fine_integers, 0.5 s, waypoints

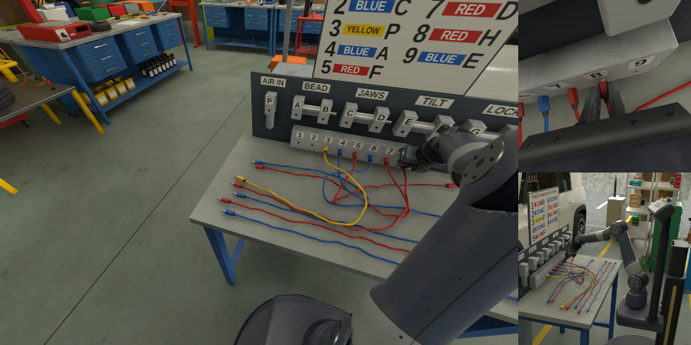R 639 -169 55, 56 0 -83, 0 -100 0, 16. Base. Camera 16 177 531, 66 20 -73, 29 -96 0
63852,-16898,5470,-30001,35,-9263,1566,0,0,0

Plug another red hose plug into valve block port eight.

64106,-16971,5428,-30003,7,-9450,0,-6,1,0
